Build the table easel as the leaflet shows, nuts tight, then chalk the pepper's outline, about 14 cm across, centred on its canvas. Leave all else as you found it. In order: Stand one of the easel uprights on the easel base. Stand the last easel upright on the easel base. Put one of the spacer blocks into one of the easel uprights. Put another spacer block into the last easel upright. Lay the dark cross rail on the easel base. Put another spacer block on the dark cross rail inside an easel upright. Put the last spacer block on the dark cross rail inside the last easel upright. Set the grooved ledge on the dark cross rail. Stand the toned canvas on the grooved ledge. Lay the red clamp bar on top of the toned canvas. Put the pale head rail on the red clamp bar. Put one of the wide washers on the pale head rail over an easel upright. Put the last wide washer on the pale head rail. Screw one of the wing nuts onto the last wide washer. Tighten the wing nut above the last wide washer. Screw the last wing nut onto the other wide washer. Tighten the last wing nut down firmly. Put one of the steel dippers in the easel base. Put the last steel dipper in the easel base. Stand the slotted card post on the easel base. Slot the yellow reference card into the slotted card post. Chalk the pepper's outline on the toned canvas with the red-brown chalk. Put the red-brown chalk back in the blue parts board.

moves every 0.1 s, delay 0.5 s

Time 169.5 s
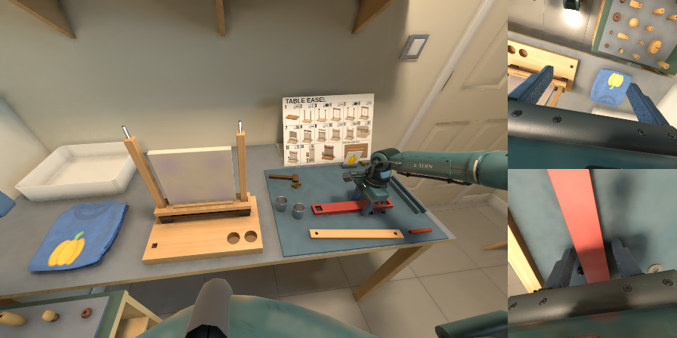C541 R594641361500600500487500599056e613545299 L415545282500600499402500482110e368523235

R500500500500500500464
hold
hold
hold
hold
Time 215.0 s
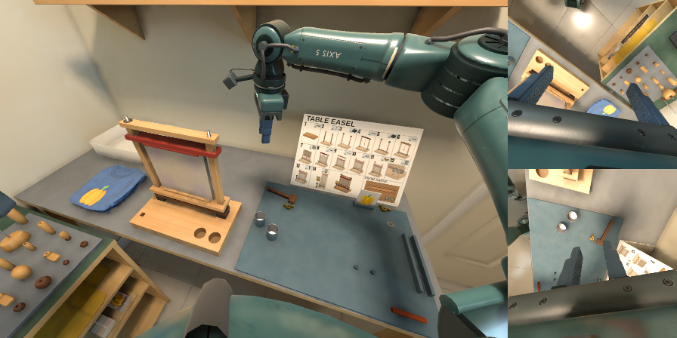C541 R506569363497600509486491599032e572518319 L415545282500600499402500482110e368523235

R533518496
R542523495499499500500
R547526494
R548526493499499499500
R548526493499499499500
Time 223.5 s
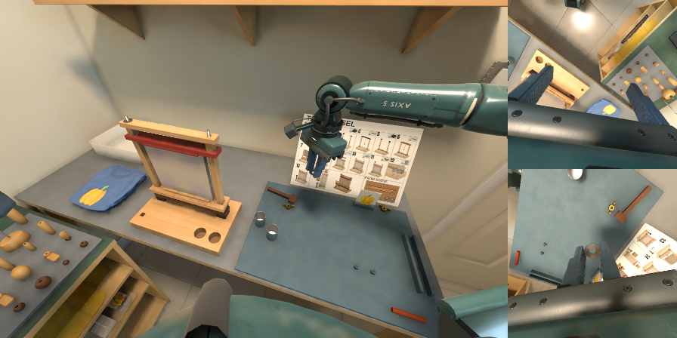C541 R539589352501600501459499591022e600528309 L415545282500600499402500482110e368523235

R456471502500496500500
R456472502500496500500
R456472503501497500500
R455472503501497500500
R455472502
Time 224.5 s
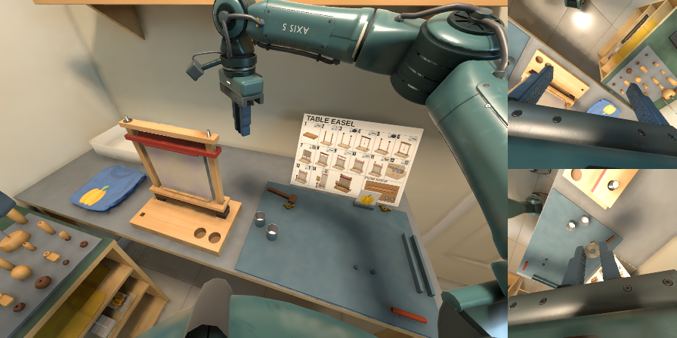C541 R490558355501600501448499586022e556513319 L415545282500600499402500482110e368523235

R500508501
hold
hold
R498503499500500501500
R496506498
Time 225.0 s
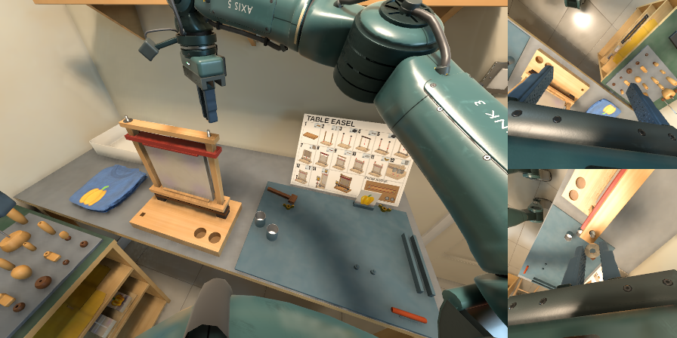C541 R474552355502600502447499585022e537511316 L415545282500600499402500482110e368523235

R495507497
R495506497
R497505498
R499503500
R500503500
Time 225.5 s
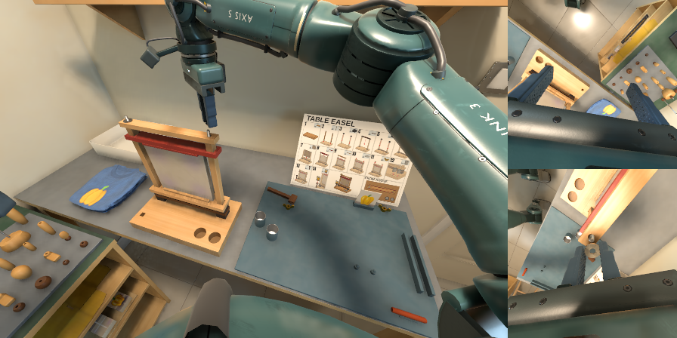C541 R473555355501600502447499585022e537512317 L415545282500600499402500482110e368523235

R500503500
R500504500
R500504500
hold
hold
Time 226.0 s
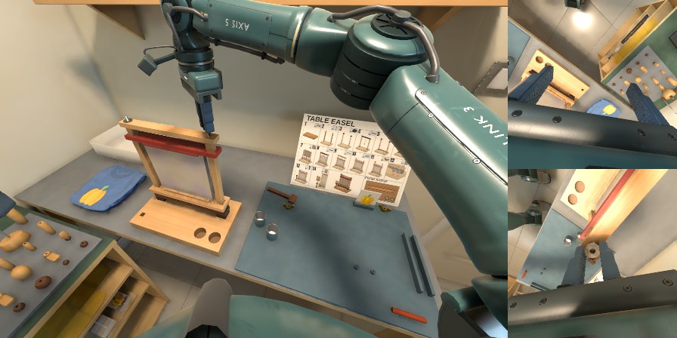C541 R472557354501600502447499585022e537514317 L415545282500600499402500482110e368523235

hold
R500503500
R500506500
R500507500
R500506500
R500504500
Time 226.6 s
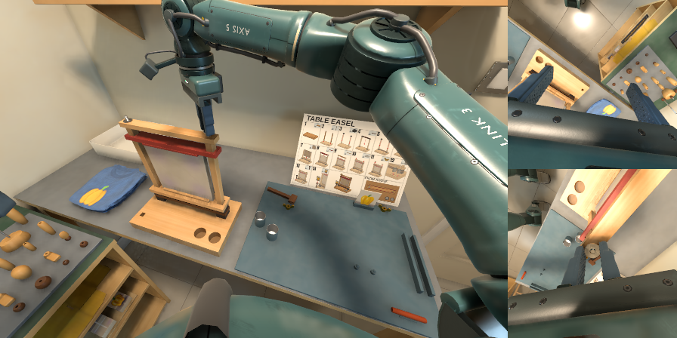C541 R472559354500600502447499585022e537514318 L415545282500600499402500482110e368523235

hold
hold
hold
R500500500500500500510
hold
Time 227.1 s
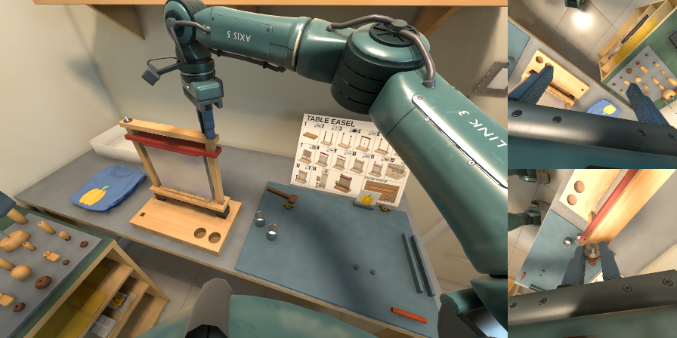C541 R472562354500600502447499585022e538516318 L415545282500600499402500482110e368523235

hold
hold
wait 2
R500497500
R500491500
R500486500
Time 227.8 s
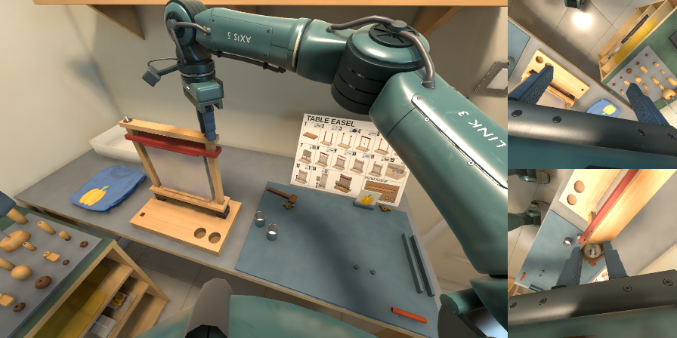C541 R472562354500600502447499585032e538516318 L415545282500600499402500482110e368523235

R500484500
R500488500
hold
R500499500
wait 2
R506495501500500500519
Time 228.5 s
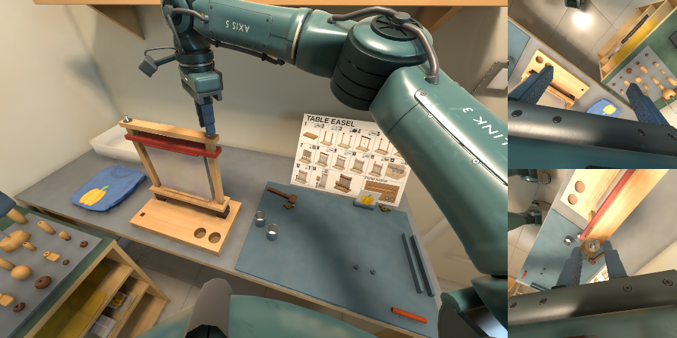C541 R472556354500600502447499585032e537513317 L415545282500600499402500482110e368523235

R514493503
R529501506500498500500
R541512508500496500500
R549518510500495500500e549505507
R550519510500494500500e548506503
R549519510500494500500
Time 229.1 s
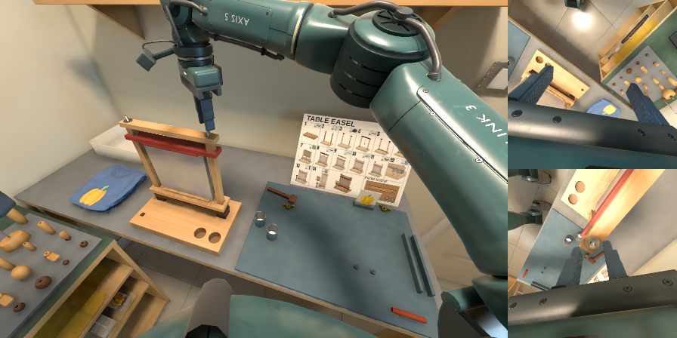C541 R473555354501600502447499585033e537513317 L415545282500600499402500482110e368523235

R549520510500494500500
R550519510500494500500
R550519509500494500500
R550519510500494499500
R549519510499494499500
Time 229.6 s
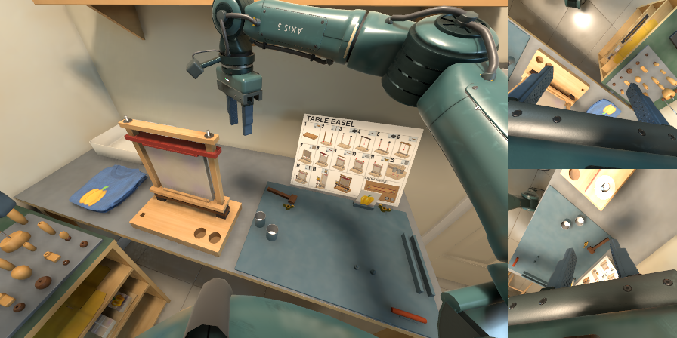C541 R497561359500600502440499580051e563515320 L415545282500600499402500482110e368523235

R550520510499493500500
R549519510500493500500e530508488
R550519510501494499500
R549519509500494499500
R549519509500495500500
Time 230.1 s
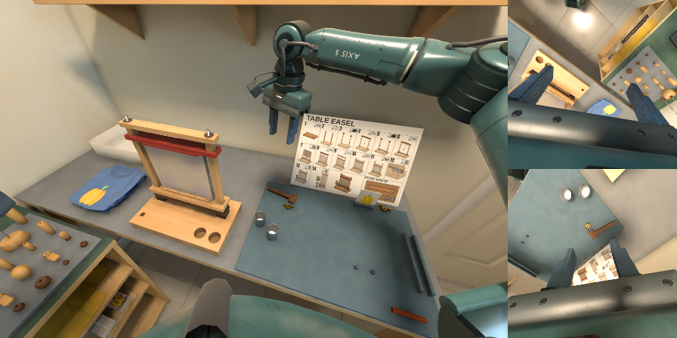C541 R520570364500600502432499573051e581521318 L415545282500600499402500482110e368523235

R549519510500497500500
R549520509500498500500
R549522507
R548522505
R548524504
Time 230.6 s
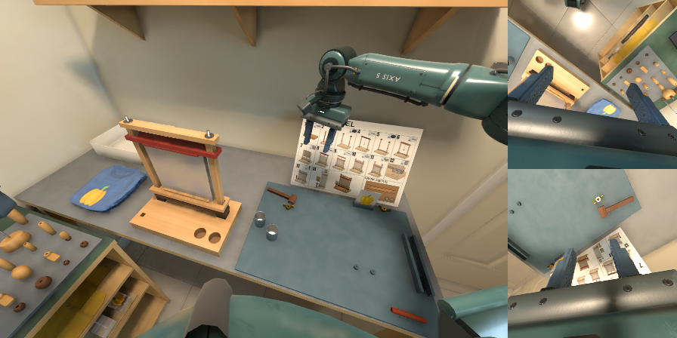C541 R550582370501600501423500563051e599528310 L415545282500600499402500482110e368523235

R548525503
R547527500
R545529497e510509490
R543531494e510508490
R541532490
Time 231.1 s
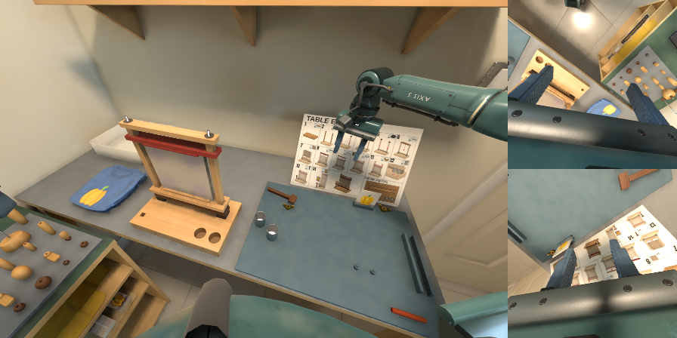C541 R576594374500600501421500561051e608535304 L415545282500600499402500482110e368523235

R539534487
R537535485
R535536485
R531536487
R526535489
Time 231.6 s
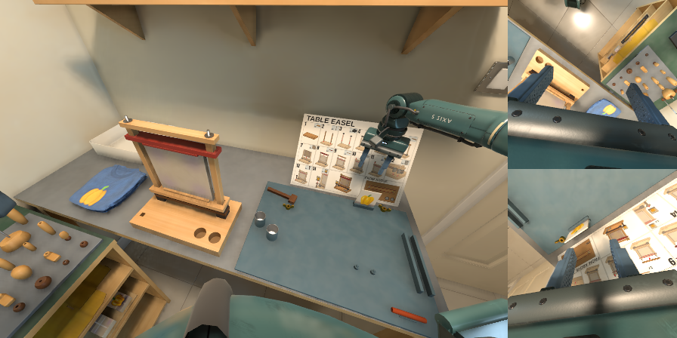C541 R599607373500600500421500561051e612539300 L415545282500600499402500482110e368523235

R515528494
R505520498
R500510500
hold
hold
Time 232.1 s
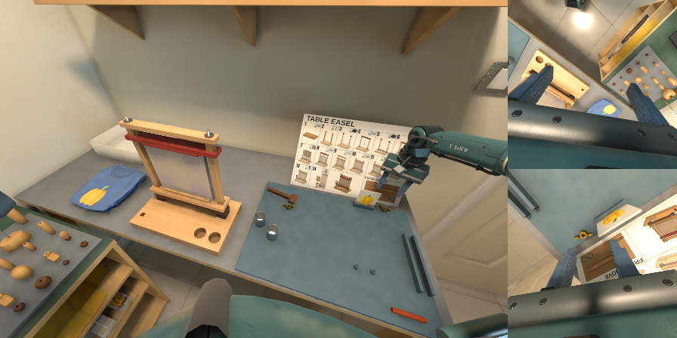C541 R620629365500600500421500561051e616547295 L415545282500600499402500482110e368523235

hold
hold
R500510500
R499519500
R499523500
R500522501
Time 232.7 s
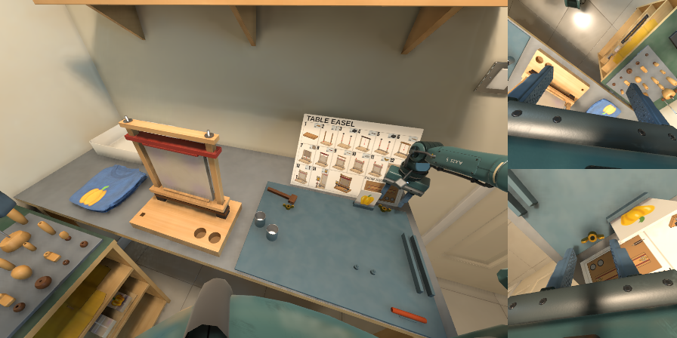C541 R622636364500600500421500561051e615550296 L415545282500600499402500482110e368523235

R500518501
R500513500
R500507499500499499500
hold
R500500500500500500500
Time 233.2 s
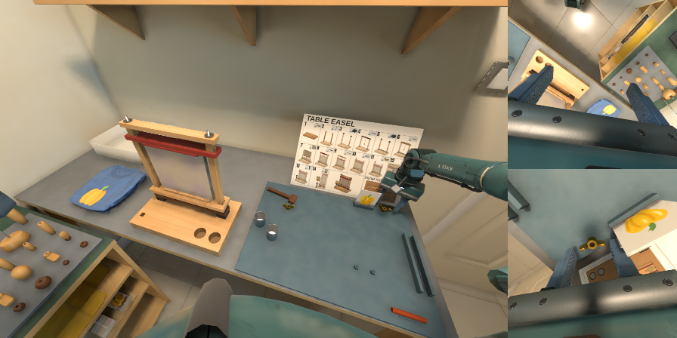C541 R622645364500600500421500561051e612555298 L415545282500600499402500482110e368523235

R500500501500500500460
R500500500500500500460
R500500500500500500460
R501500500500500500460
R500500500500500500490
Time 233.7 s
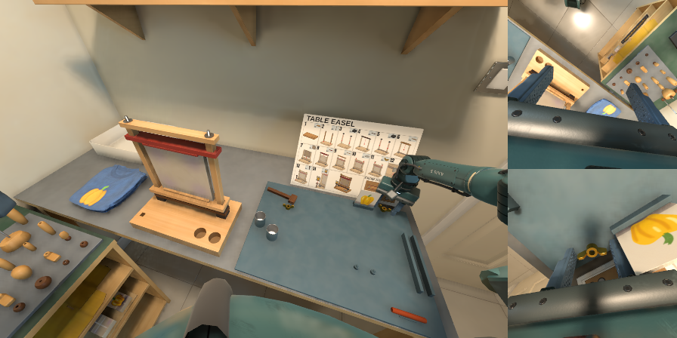C541 R622648364501600500420501560051e610557299 L415545282500600499402500482110e368523235

R500500500500500500490
R500500500500500500490
hold
hold
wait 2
R500492500
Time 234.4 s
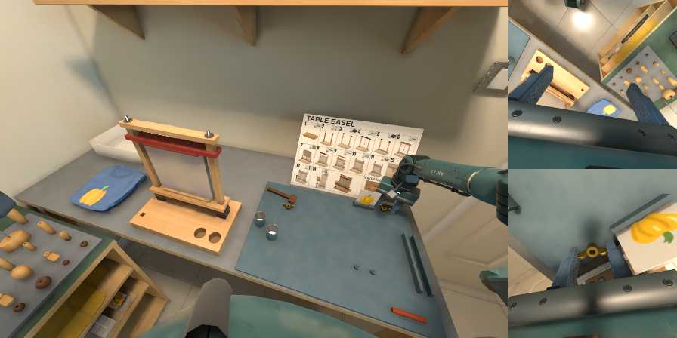C541 R622648364501600500420500560041e610557299 L415545282500600499402500482110e368523235

R500483499
R499470494
R498460487500498500500
R496453481500495500500
R493452478500493501500
R484454480499490501500
R474457484499487500500
R465462490499487500500
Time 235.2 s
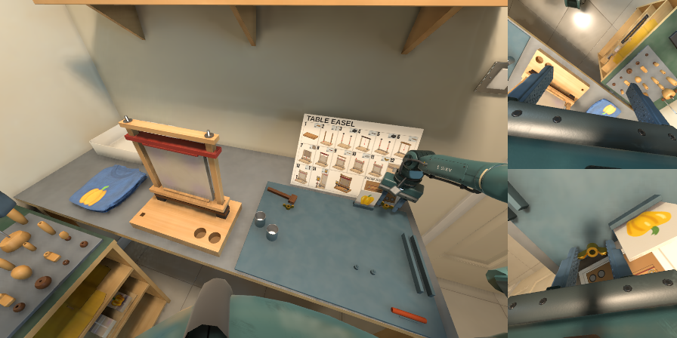C541 R622641363501600500420501560041e614552296 L415545282500600499402500482110e368523235

R458465494499487500500e502490498
R454469497500487500500e498490505 Le500499499
R452473498500487500500
R451475499499487501500
R451476501499487501500
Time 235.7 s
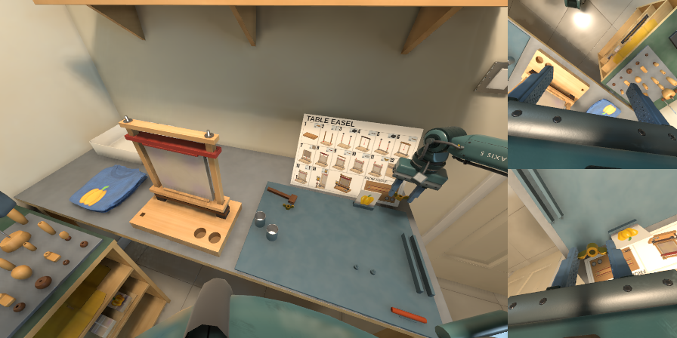C541 R615617354501600501412500547041e625542281 L415545282500600499402500482110e368523235

R451477502500487500500
R450478503500487500500
R449478503500487500500
R450478503500487500500e479489526
R450478502500486501500e476486526
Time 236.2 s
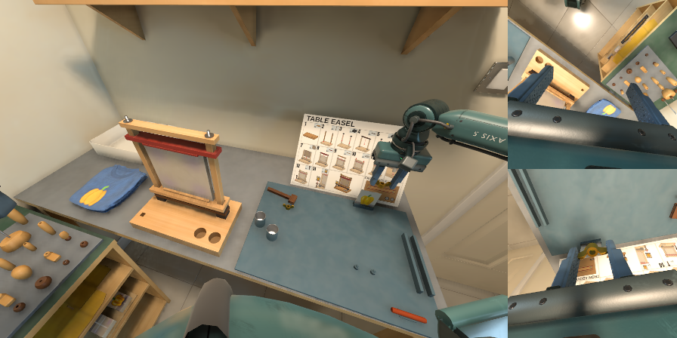C541 R591600351501600501403501525041e624538284 L415545282500600499402500482110e368523235

R450478502500487501500
R450478502500487500500
R450477503500487500500
R451478503500487500500
R451478502500487500500
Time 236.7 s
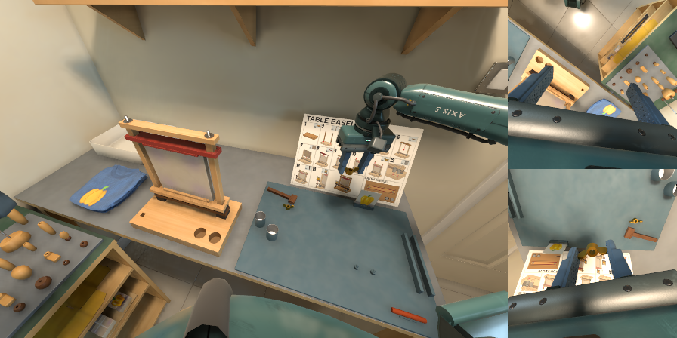C541 R564588352501600501400501501041e615534297 L415545282500600499402500482110e368523235

R449478502500487501500e461485519
R450478502500487500500
R450478502500487500500
R450478503500487500500
R450478503500487501500
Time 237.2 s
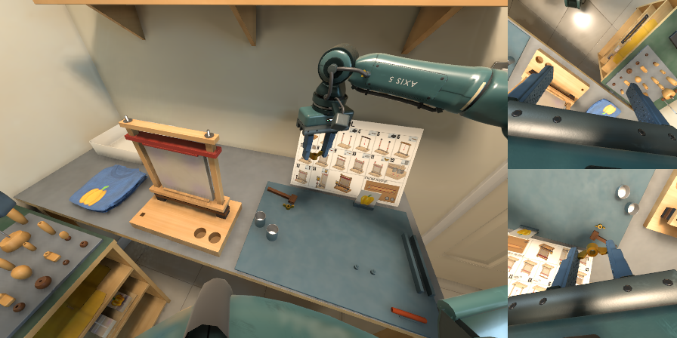C541 R537576353501600501403501476041e599527310 L415545282500600499402500482110e368523235

R450478502501487501500
R450478502501488500500
R451478503500489500500
R451478502500491500500
R453481502501493500500
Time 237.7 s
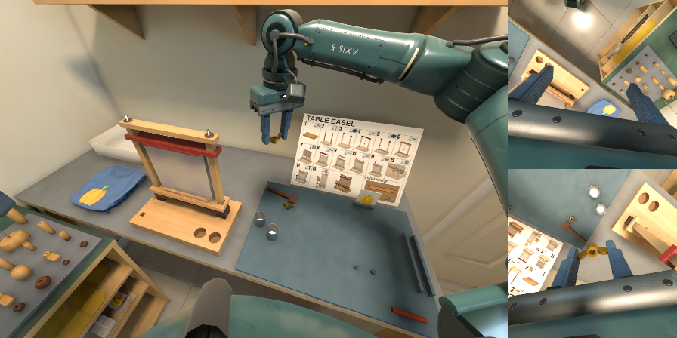C541 R510564354501600501412502453041e575520319 L415545282500600499402500482110e368523235

R463490502
R474499502
R487508502500500501500
R496512501
R500508500
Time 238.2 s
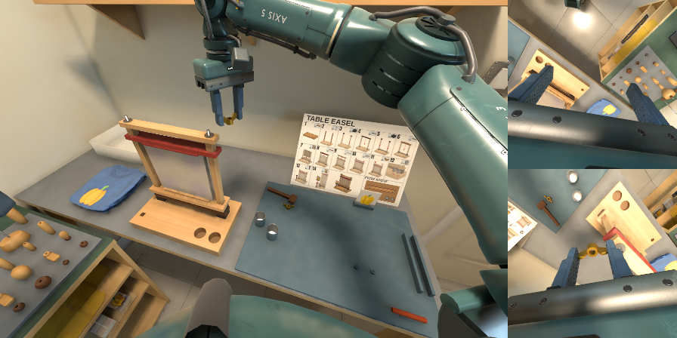C541 R482552356501600501424501436041e546514319 L415545282500600499402500482110e368523235

hold
R500500500
hold
hold
hold
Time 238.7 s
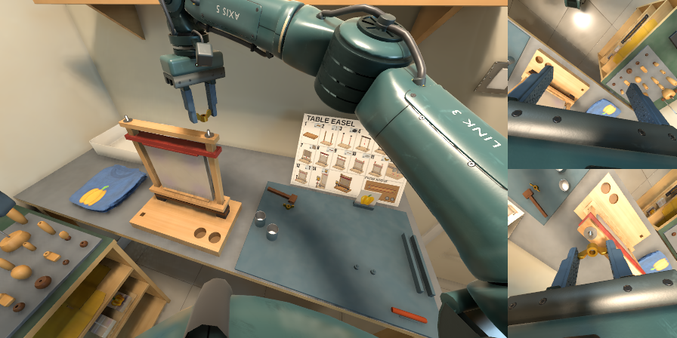C541 R470552356501600502426502433041e532515316 L415545282500600499402500482110e368523235

R502503498
R504506496
R505507496
R504506496500499500500
R502504498
R500503499
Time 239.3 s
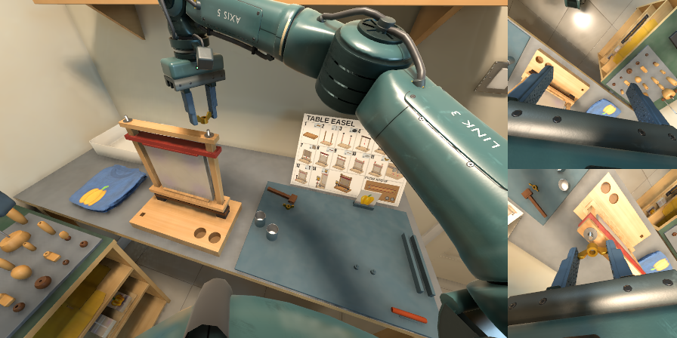C541 R470553356501600502426502433041e533515317 L415545282500600499402500482110e368523235

R500503500
R500503500
R500503500
R500504500
hold
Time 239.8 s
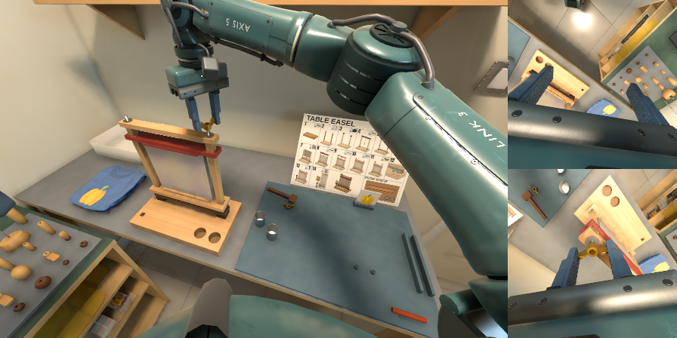C541 R472556354500600502426502432041e537516318 L415545282500600499402500482110e368523235

hold
hold
R500501500
R500503500
R500505500
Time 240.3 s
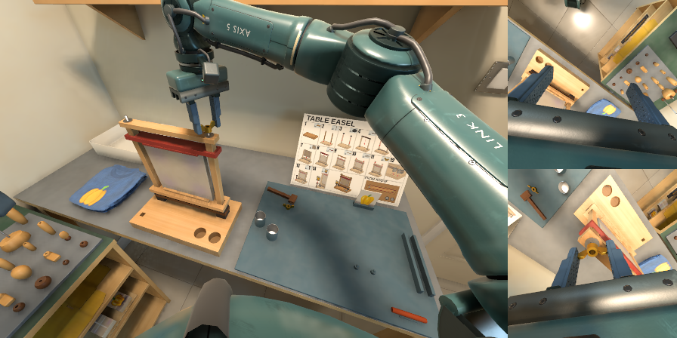C541 R472558354500600502426502432041e537517318 L415545282500600499402500482110e368523235

R500504500500504500500
R500502500500523500500
R500502500500543500500
R500502501500552500500e500494498
R500502501500555500500
R499502500500555500500
